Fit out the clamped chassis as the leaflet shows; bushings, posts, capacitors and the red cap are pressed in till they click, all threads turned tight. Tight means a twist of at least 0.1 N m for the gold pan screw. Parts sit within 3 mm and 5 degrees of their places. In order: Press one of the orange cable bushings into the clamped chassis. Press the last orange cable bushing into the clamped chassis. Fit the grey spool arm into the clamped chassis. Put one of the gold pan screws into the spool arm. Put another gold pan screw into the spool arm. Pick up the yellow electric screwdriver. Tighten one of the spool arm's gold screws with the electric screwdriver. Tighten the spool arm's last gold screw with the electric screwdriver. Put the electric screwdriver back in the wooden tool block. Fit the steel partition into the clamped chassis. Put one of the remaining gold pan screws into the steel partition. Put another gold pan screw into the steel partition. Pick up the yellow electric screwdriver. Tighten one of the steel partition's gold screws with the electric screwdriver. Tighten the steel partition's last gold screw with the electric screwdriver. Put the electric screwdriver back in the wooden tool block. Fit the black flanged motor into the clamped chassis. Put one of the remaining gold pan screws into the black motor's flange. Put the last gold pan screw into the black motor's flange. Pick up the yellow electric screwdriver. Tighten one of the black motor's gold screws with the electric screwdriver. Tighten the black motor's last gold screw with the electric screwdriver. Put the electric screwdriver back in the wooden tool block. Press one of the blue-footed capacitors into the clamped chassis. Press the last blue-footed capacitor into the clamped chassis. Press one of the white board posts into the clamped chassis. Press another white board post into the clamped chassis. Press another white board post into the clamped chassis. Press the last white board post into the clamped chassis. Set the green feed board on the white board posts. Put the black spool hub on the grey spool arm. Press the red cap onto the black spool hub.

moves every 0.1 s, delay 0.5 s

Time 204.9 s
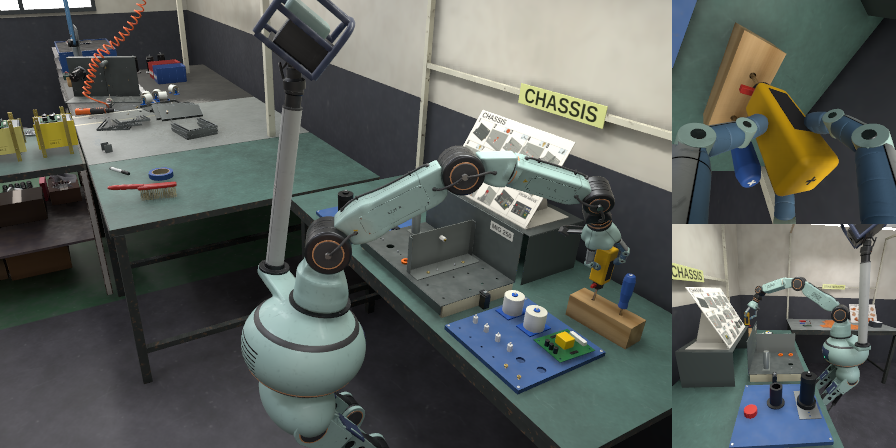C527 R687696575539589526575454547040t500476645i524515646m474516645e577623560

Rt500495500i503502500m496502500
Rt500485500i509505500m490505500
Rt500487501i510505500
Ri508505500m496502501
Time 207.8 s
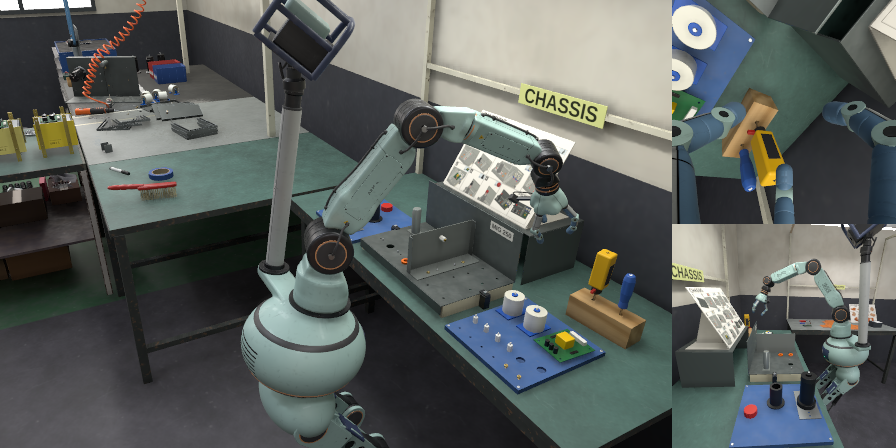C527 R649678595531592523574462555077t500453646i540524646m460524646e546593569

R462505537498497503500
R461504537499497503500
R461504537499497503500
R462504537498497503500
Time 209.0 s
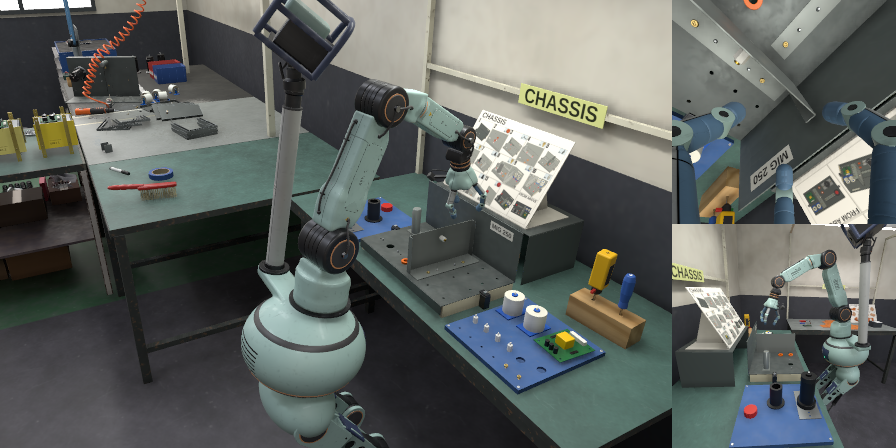C527 R596684646518597516569476568077t500453646i540524646m460524646e528586580

R461502537498497503500
R461503537498497503500
R461502538498497502500
R461502537499497502500
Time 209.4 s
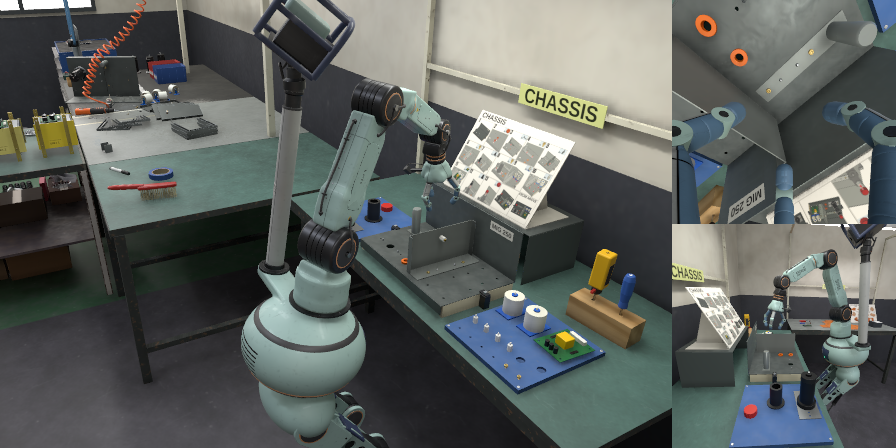C527 R581685660515598515567479572077t500453646i540524646m460524646e526588587

R461502536499497503500
R461502536498497503500
R462503537498497502500
R462504537498497502500
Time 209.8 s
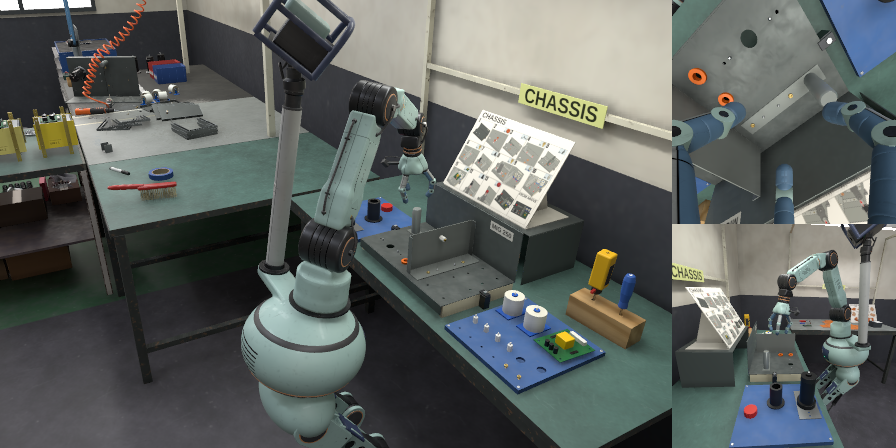C527 R562686678511599511564485575077t500453646i540524646m460524646e524592597

R461504537498497502500
R461505537498497502500
R461506537497496503500
R461509537497496503500
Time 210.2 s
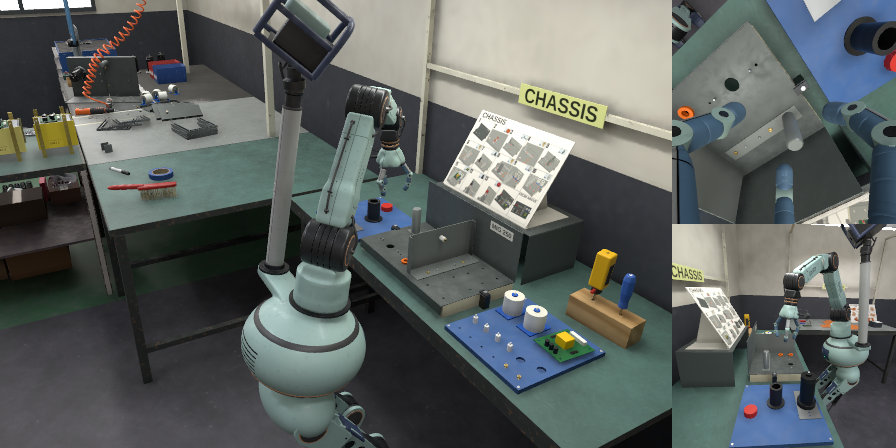C527 R546687692507599509561489578077t500453646i540524646m460524646e521598609

R462513535497497502500
R469518529498498502500
R478522521499498502500
R489520511
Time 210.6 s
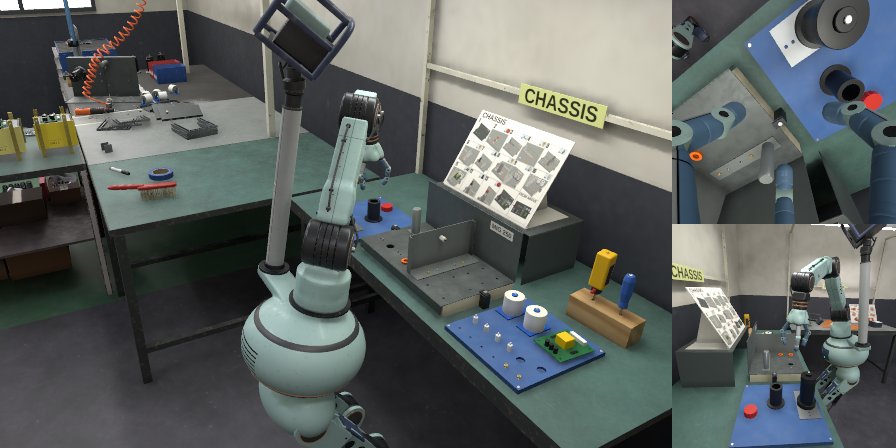C527 R527689710504600504557495582077t500453646i540524646m460524646e515608623

R497515504
R500508500500500500500
hold
hold
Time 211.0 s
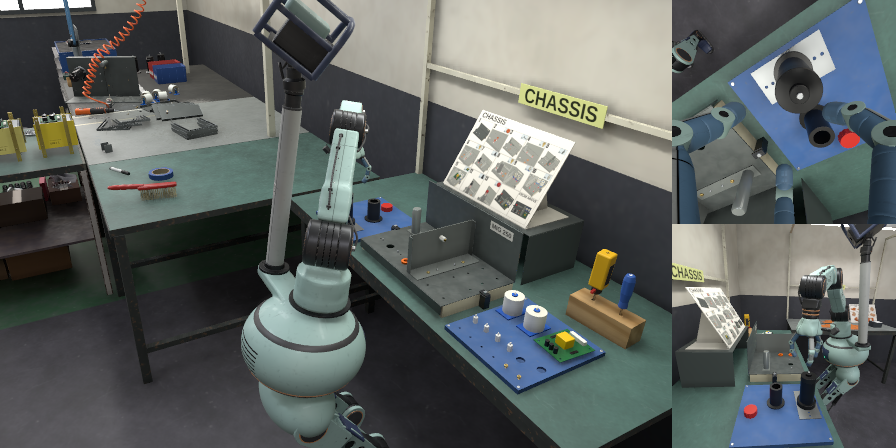C527 R513696723501600500554500584077t500453646i540524646m460524646e509624636

hold
R500503501
R499507502
R499513503501501500500
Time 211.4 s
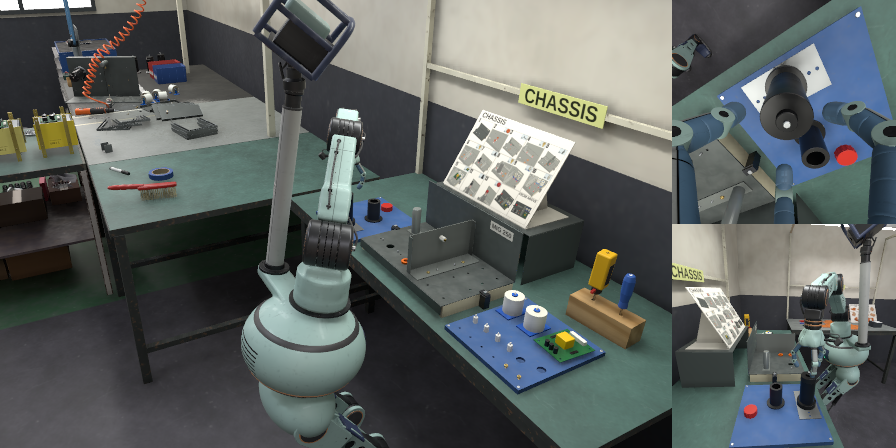C527 R512701724500600500554500584077t500453646i540524646m460524646e508626638

R499517502
R500519501
R500519500
R500514500
R500509500
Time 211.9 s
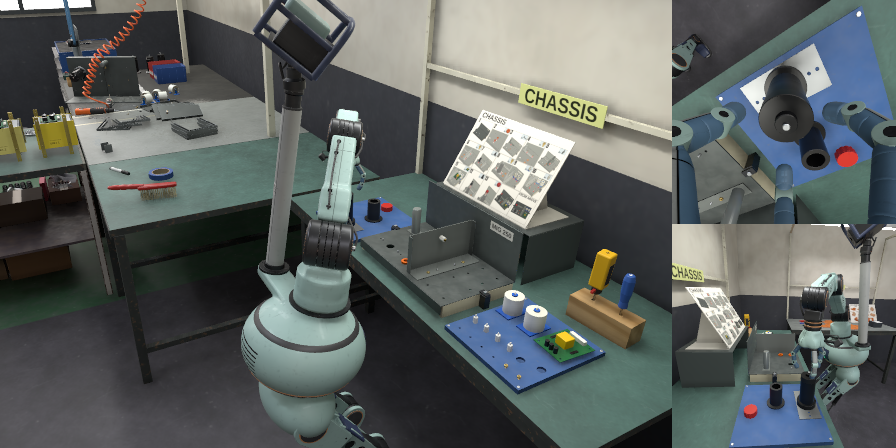C527 R512703724500600500554500584077t500453646i540524646m460524646e508627638

R500505500
hold
hold
Rt500505500i496497500m504497500
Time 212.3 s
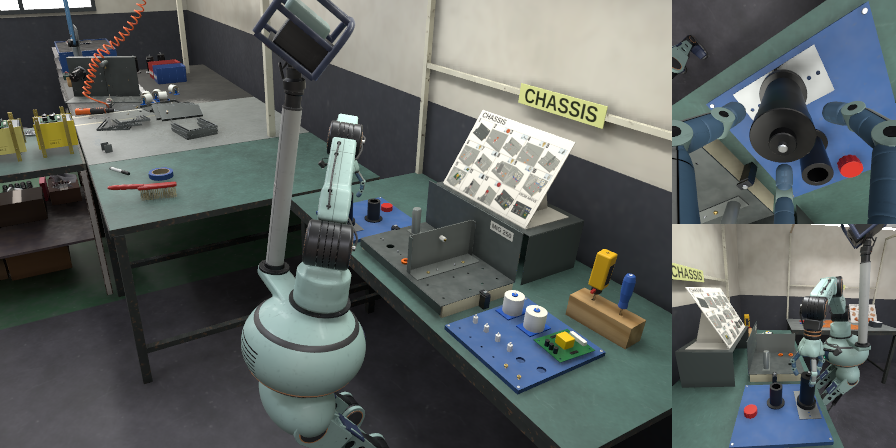C527 R512711725500600501555499584077t500453646i540524646m460524646e509630639

hold
Rt500505500i496497500m504497500
Rt500505500i496498500m504498500
Rt500505500i496498500m504498500
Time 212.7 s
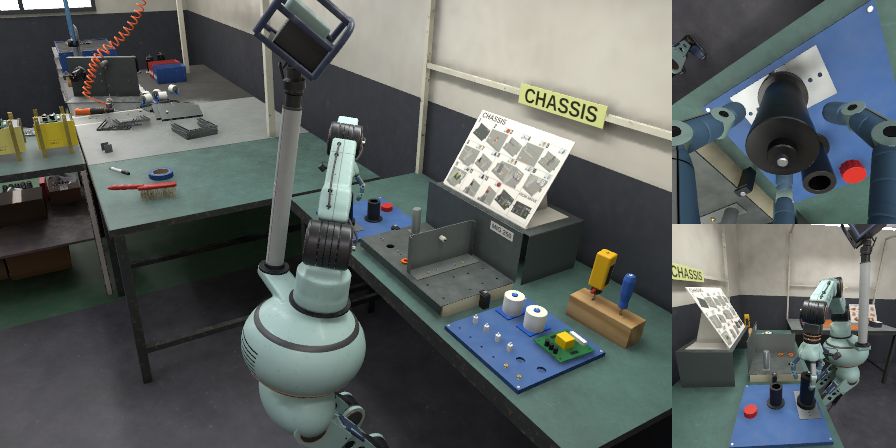C527 R512712725500600501555499584077t500453646i540524646m460524646e509630640

Rt500505500i496498500m504498500
Rt500505500i496498500m504498500
Rt500500501i496498500m504498500
Rt500499500i496498500m504498500
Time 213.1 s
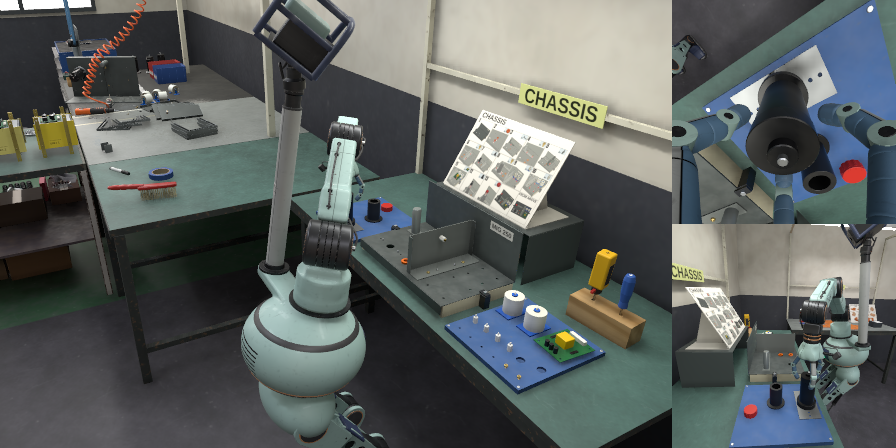C527 R512712725500600501555499584067t500459647i536521646m464521646e509630640

Ri496498500m499500500
Rt500511497i490494497m510494497
Rt500529489i469482484m531482484
Rt500542478i455474466m546474466
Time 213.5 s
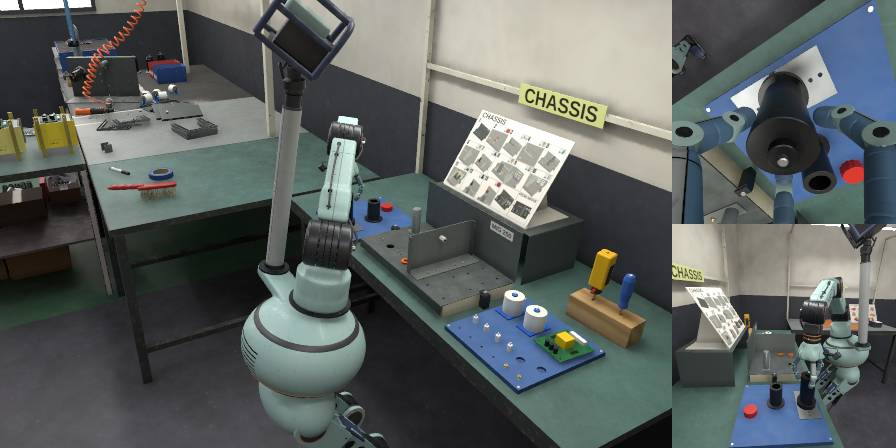C527 R512712725500600501555499584058t500462647i531518647m469518647e509630640

Rt500544475i452472460m548472460
Ri454472461m547471461
Rt500542476
hold
hold
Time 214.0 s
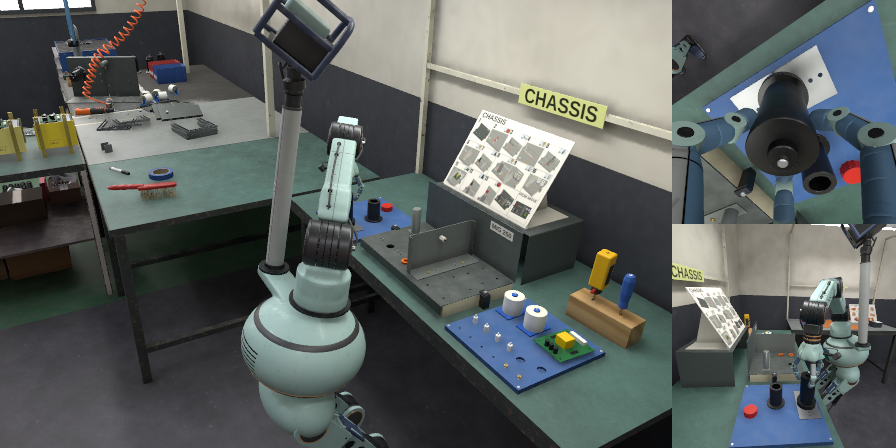C527 R512713725500600501555499584051t500466646i528517646m471518646e509630640

hold
R500497499
R500496499
R500495499
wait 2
R500489500
R501482499
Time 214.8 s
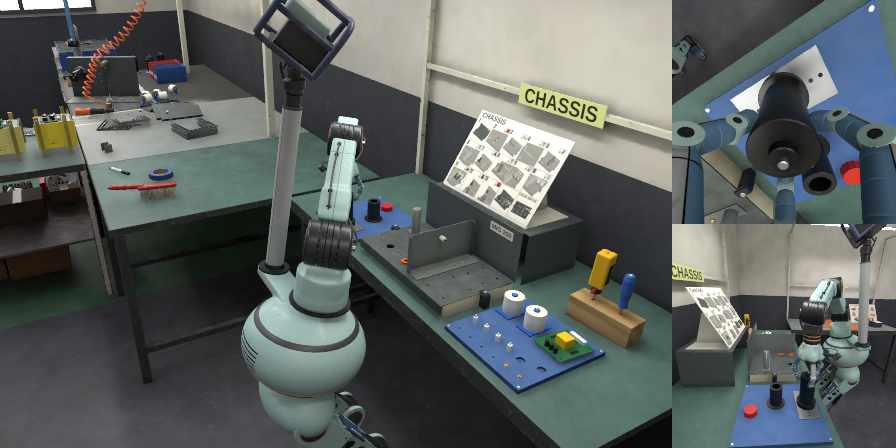C527 R512713725500600501555499584050t500467645i528517645m472518645e509630640

R503475494
R508468486
R517468473
R524473462
R528479456
R529484455499500500500
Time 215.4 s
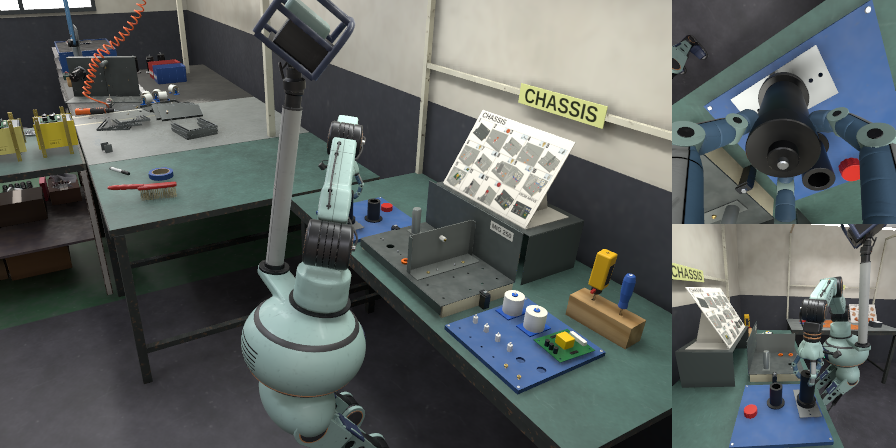C527 R513708724500600501555499584050t500467645i528517645m472518645e509627638

R530487454
R530488454
R530488453m545469461
R530488453
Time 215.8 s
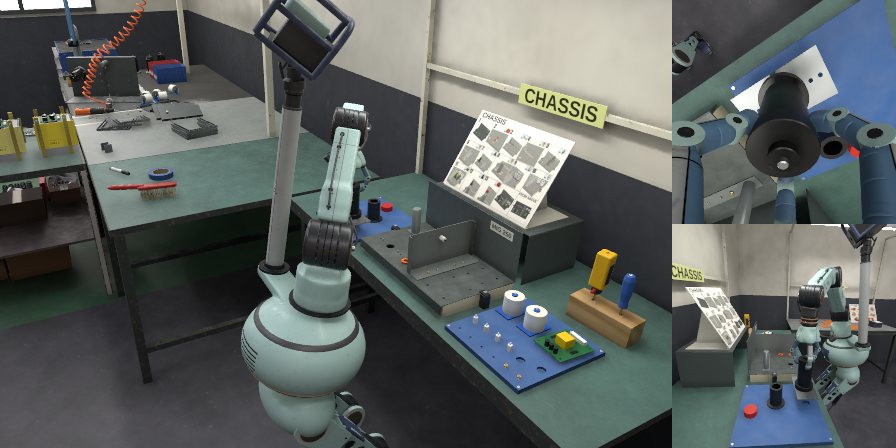C527 R522698709500600501555499584050t500467645i528517645m472518645e514610625

R530491454
R530496455499499501500
R525503461
R519509470
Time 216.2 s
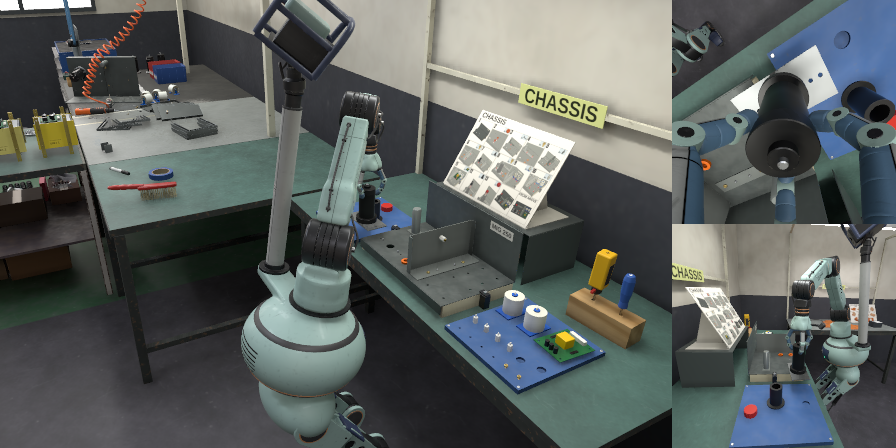C527 R535694689500600501555499584050t500467645i528517645m472518645e520598610

R511512484
R503510495
R500505500
hold
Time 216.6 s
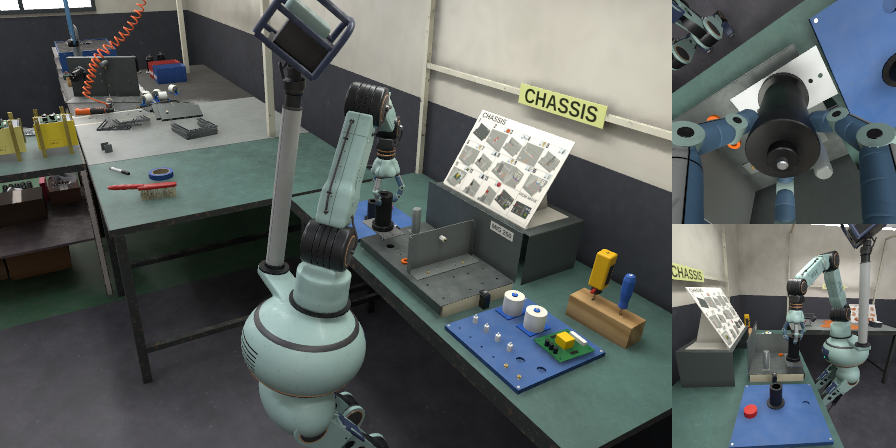C527 R548694670499600501554500584050t500466645i527517645m472518645e523591597

hold
hold
hold
hold
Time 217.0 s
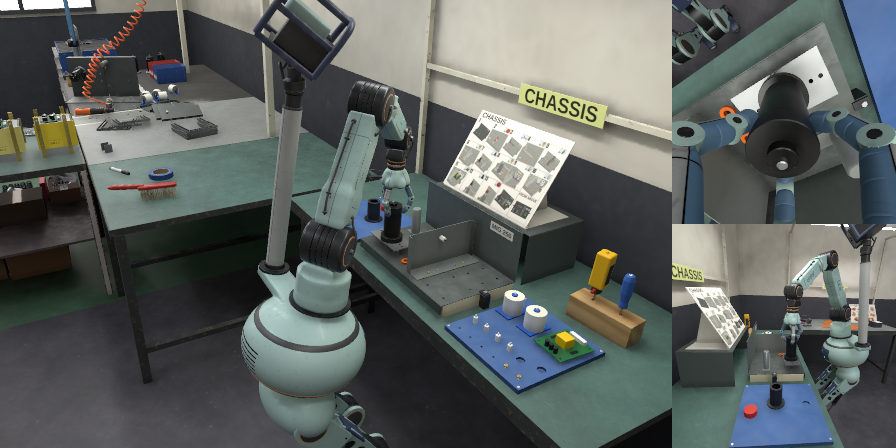C527 R551699666499600500554500584050t500466645i527517645m472518645e524591597

R500497499
R500498499
hold
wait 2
R499498501500501499500
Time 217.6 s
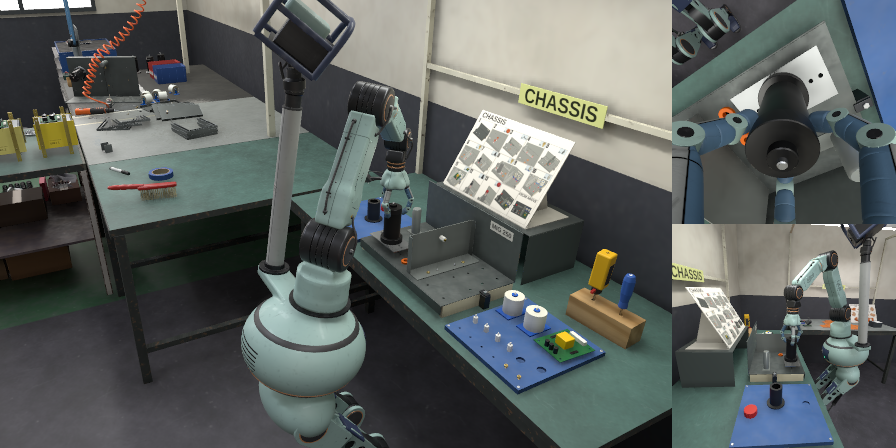C527 R551699666499600500554500584050t500466645i527517645m472518645e524591597

R498501502
R498502502500501500500
R499502501501501500500
R500501500
hold
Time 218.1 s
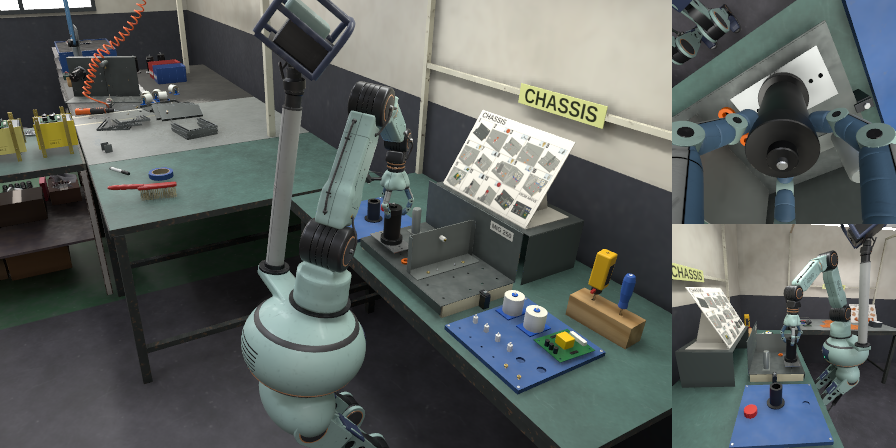C527 R551700666500600500554500584050t500466645i527517645m472518645e524592597

hold
hold
R500498500
R500499500499500500500
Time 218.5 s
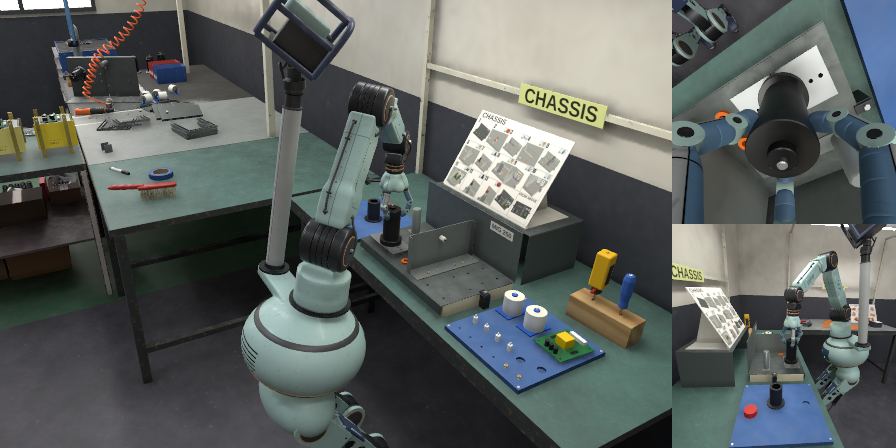C527 R550702667500600501555499583050t500466645i527517645m472518645e525592598

R500501499
R499503499
R499503499
R500505500t500533484i463477475m538475474
Rt500512497i485491495m515490495
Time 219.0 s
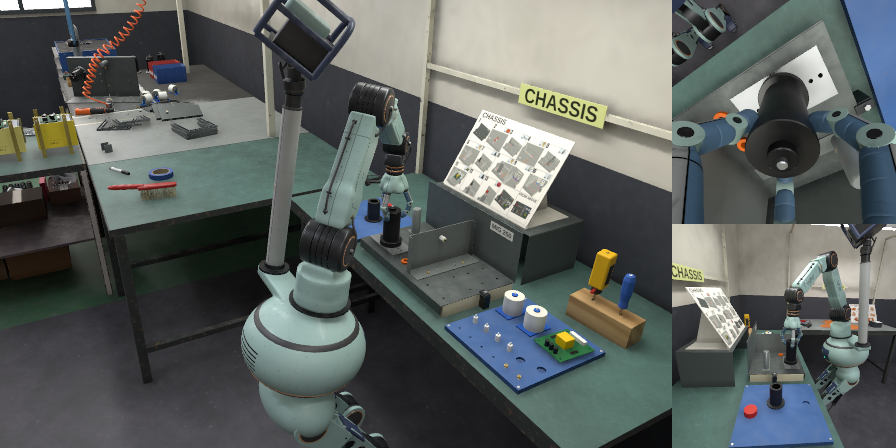C527 R550703667500600501555499583050t500466645i527517645m472518645e525593599

Rt500499500i501500500m499500500
Rt500497500i502502500m498501500
Rt500496500i504502500m496502500
Rt500491500i510505500m491505500
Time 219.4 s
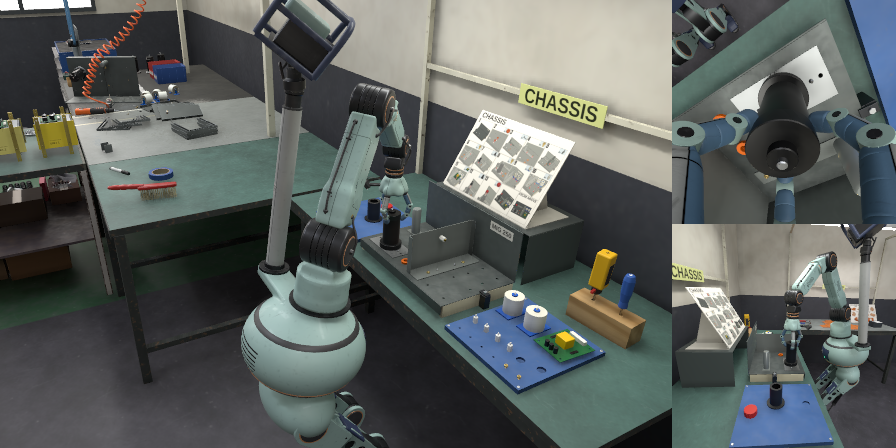C527 R550705667500600500555500583050t500466645i527517645m472518645e525593600

Rt500490501i510505501m491504501
Rt500495501i507503501m494503501
Rm498500501
hold
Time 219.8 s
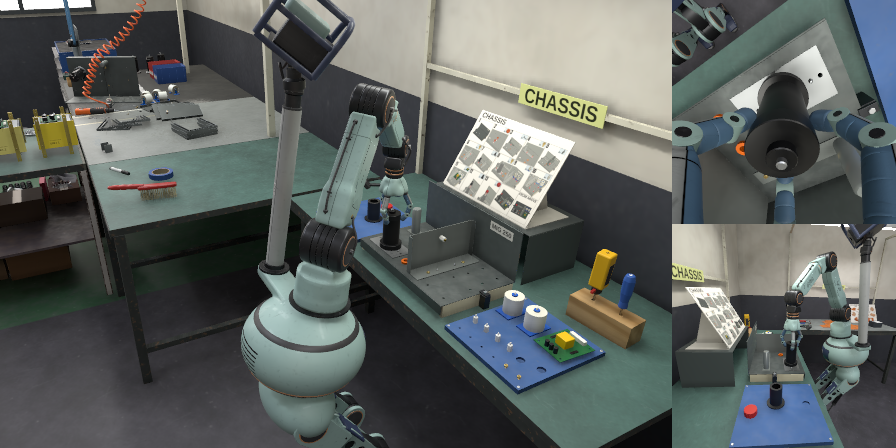C527 R550706667500600500555500583056t500463646i529518646m469519646e525594600

hold
hold
R500496500
R500490500
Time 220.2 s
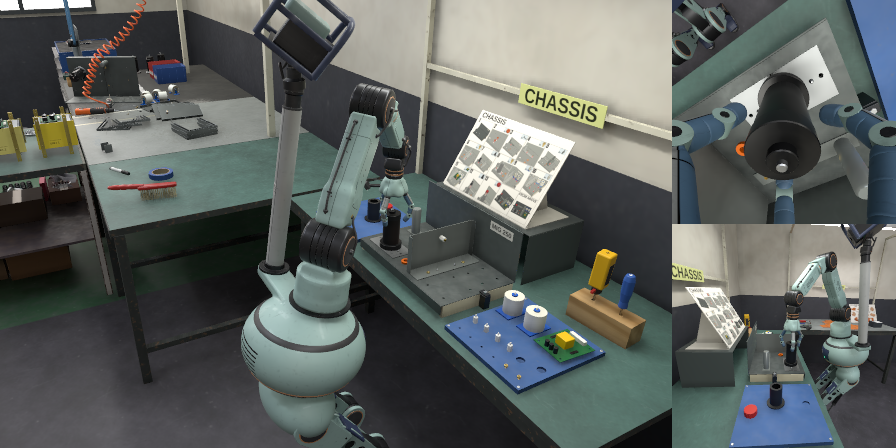C527 R550706667500600500555500583074t500455647i539523647m461523647e525594600

R500485500
R500481500
R500479500
R500480499
R500483500
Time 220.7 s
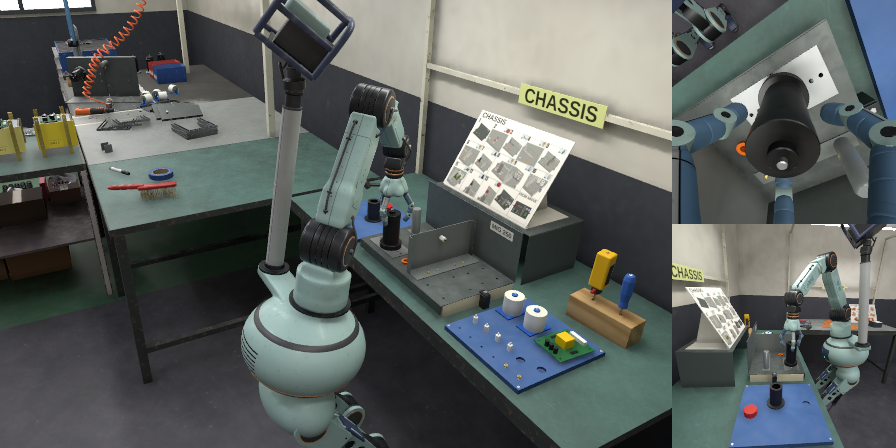C527 R550704667500600500555500583074t500455647i539523647m461522647e525593599

R500489500
R500494500
hold
hold
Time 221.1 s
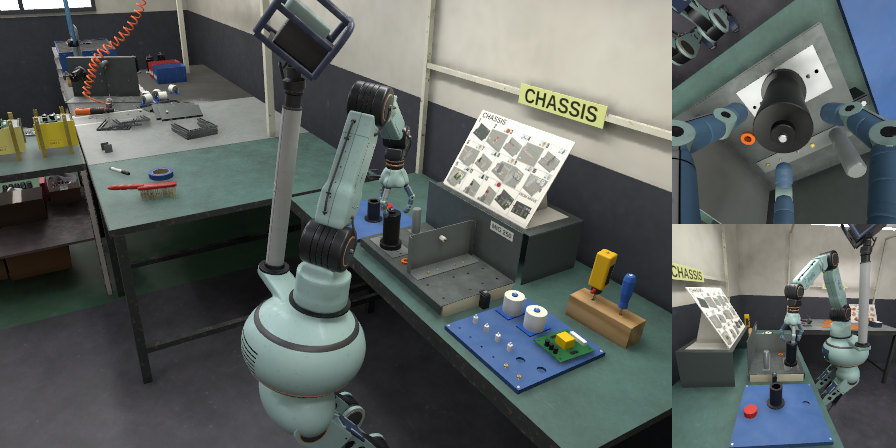C527 R550694667500600500555500583074t500455647i539523647m461522647e523591596

hold
hold
hold
Rt500494501i505503501m495503501
